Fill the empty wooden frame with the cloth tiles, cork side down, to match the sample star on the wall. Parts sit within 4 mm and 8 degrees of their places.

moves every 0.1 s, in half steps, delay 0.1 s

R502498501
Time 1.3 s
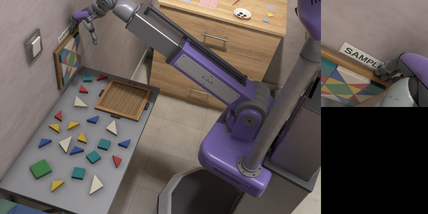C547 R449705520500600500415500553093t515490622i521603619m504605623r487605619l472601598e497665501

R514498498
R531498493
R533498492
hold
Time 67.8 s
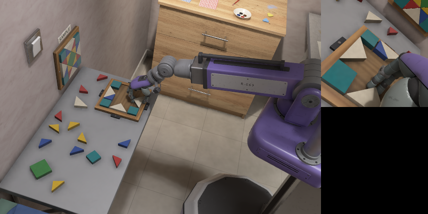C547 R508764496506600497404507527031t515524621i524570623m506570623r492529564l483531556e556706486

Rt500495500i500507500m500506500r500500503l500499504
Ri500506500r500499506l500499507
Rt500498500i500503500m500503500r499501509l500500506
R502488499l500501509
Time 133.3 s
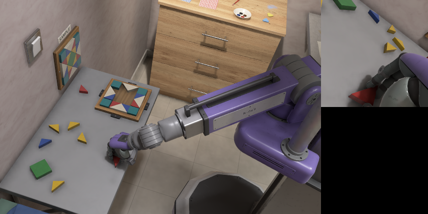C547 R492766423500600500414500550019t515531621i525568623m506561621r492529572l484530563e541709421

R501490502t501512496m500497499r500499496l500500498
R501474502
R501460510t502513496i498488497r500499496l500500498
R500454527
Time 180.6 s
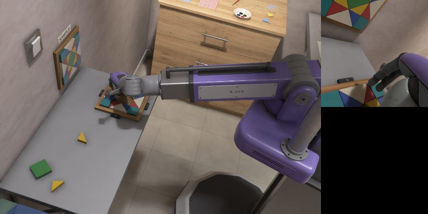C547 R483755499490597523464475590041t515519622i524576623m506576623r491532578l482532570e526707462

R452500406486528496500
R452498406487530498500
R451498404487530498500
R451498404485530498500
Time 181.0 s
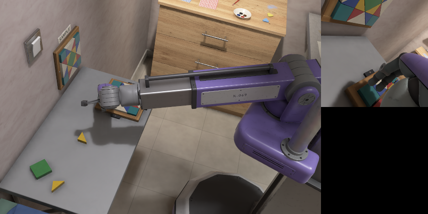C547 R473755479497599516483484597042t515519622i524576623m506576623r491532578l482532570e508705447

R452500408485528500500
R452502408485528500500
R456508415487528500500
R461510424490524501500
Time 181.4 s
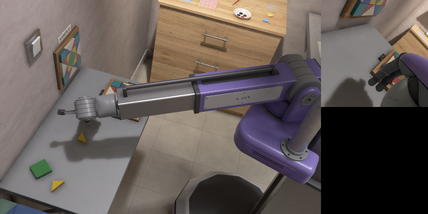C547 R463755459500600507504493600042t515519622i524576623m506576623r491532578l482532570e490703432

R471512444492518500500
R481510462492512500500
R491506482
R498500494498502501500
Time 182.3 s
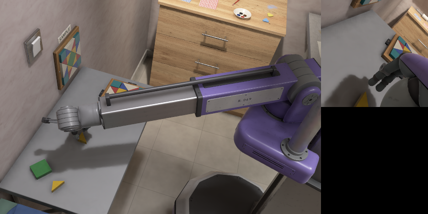C547 R455758445500600500519500598042t515519622i524576623m506576623r491532578l482532570e478704422

R501530502
R501530502
R502524501t500504500i500498500m500497500
R502514501t500508500i500494500m500494500
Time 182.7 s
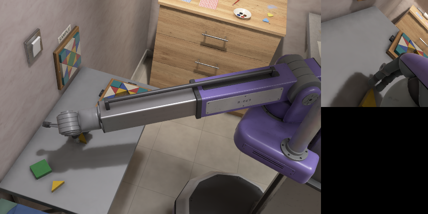C547 R455765445500600500519500598042t515519622i524576623m506576623r491532578l482532570e478709422

R502506499t500511500i500491500m500491500
Rt500510500i500489500m500489500
Rt500503500i500494500m500496500
R502498501t500498500m500501500
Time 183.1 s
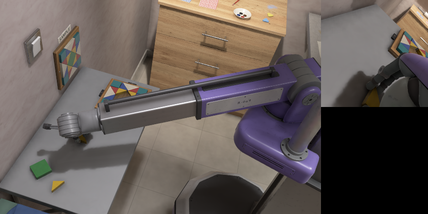C547 R455766445500600500519500598024t515528622i524566623m506568623r491532578l482532570e478711422

Ri499496500
Rt501507498i499498500m500495499
Rt501512497i499496499m500492498r501499496l501499497
Rt501513497m500492498l502499496
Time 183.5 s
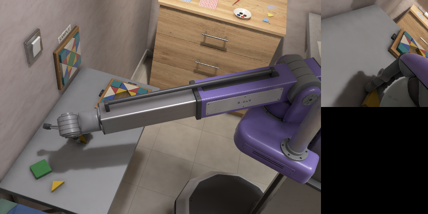C547 R455766445500600500519500598024t515527622i524564623m506568623r491532578l482532570e478711422

Ri499496499r500499496
Ri499496499m500492498r500499496l502500496
Rr500499496l501500496
Rr500499496
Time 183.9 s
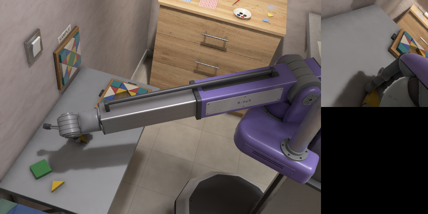C547 R455766445500600500519500598022t515529622i524563623m506568623r492531574l483531565e478711422

Rt500511497m500492497r500499496l501499496
R502490501m500491497r500499496l501500496
R502474501t500512496i499496499r500499496
R506458505500492500500r500499496l500500498
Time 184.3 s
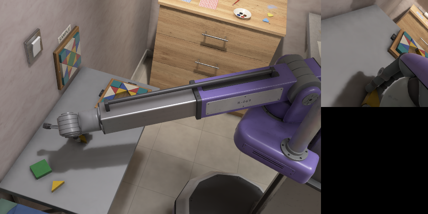C547 R455765445500600500519500598021t515529622i524563622m506567623r492529569l484531560e478711422

R510452514500476500500r500500496l500500498
R520460525500464500500t501513496r500500496
R529478535501460502500
R534492544501460502500t501514495i499495499m500490496r500500497
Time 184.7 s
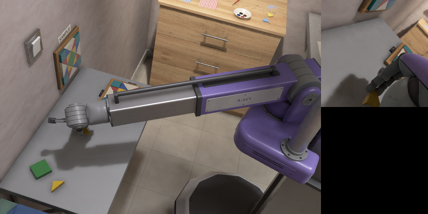C547 R458757448501600500501500600021t515529622i524562622m506567623r492529566l483531557e484704425

R539498549500460500500
R540498551500460500500
R540498553500460500500
R540498553500460500500
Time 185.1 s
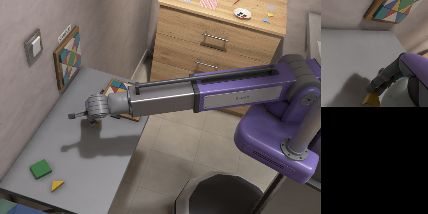C547 R465757458500600500472500596021t515529621i524562622m506567623r492529565l483531556e500703435

R542498552500458500500
R542498552500458500500
R540498553500460500500
R540498553501460502500
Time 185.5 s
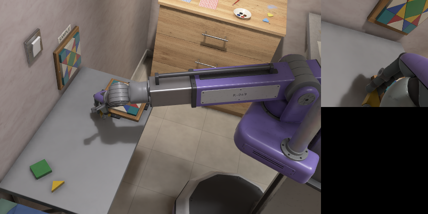C547 R474757469501600500444500583020t515529621i524562622m506567623r492529565l483531556e515702448

R540498553501460502500
R540498553500460500500
R540498553500460500500
R540498553500460500500
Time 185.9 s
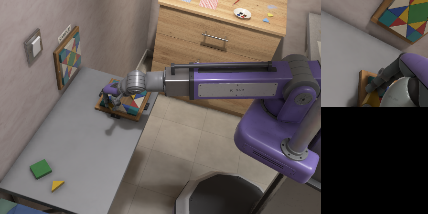C547 R482757480501600500423500564020t515529621i524562622m506567623r492529565l483531556e529702462

R540498553500460500500
R540498551500460500500
R536498546500460500500
R530500539500460500500
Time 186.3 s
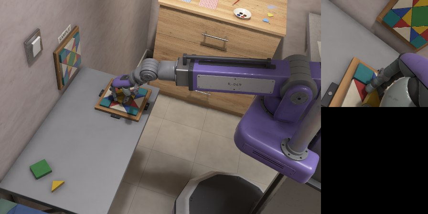C547 R490757490501600500408500539020t515529621i524562622m506567623r492529565l483531556e540701476

R521506529500460500500
R514508519500468500500t500513496i499496499m500489496
R507504508500482500500
hold
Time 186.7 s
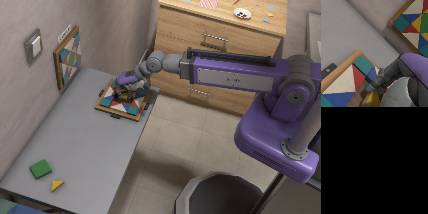C547 R493758496500600500401500515020t515529621i523562622m506567623r492529565l483531556e545702487

hold
hold
R502510499502502499500
R504520499502504501500
R504524499
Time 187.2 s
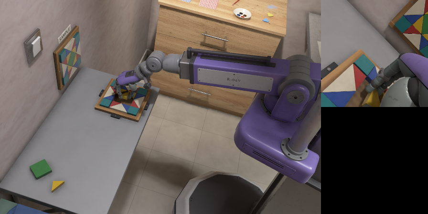C547 R493758496500600501401500514020t514529622i523562622m506567623r492529565l483531556e545703487

R502520501500502500500t500510497i500497499m500492497
R501514502t500503499i500499500m500497499r500500499
R502508501t500499500i500501500m500501500r500500501
R502504499r499500500
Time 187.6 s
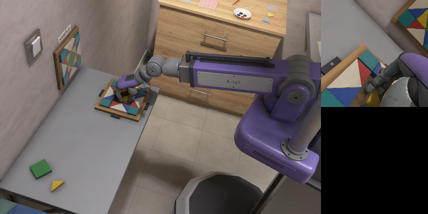C547 R494763495500600501401500516021t514529622i524562622m506568623r492529565l483531556e545707486

Rt500499500i500501500m500501500r500500499
Ri500502500m500501500r500500499
Rt500497500i500504500m500503500
Rt500494500i500510500m500507499r500500503l500500502
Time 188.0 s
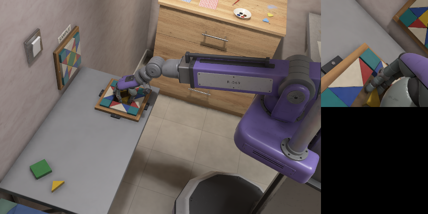C547 R494764495501600501401500516024t514527622i524563622m506570623r492528565l483531556e545707486

Ri499512500r499501506l499500508
Rt501496500i499512500m501505499l499500507
Ri499506500m501501499l499501510
Rt501497500i500500501m500499500r500501503
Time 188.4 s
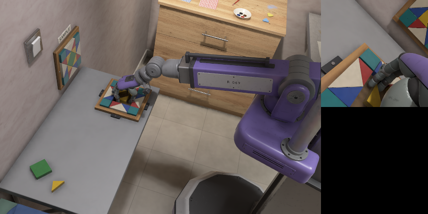C547 R493764495500600501401500516038t514523621i523575623m506577623r492529571l483530562e544707486

R502494501499500498500t501497501i500497501m500498501r500501503
R501476502497500490500m500498501r500501503l501501503
R502464508497500482500t501497501r500501503l501501502
R507470525496500478500t500499500l500501502
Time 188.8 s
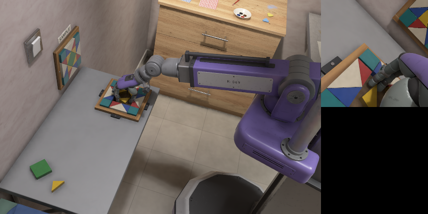C547 R494762495503600501401503516039t515521622i523575623m506576623r491530575l482531568e543705487

R514484540496500478500t500501500m500499500l500501502
R514498540494500479500r500500501
R511506530494500481500
R505514517498500486500
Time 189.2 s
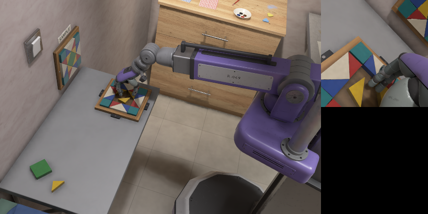C547 R496759501518598497403519516039t515520622i523574623m506574623r492531578l482532570e538700493

R505518503500500492500
R513512486
R522506475
R527500471
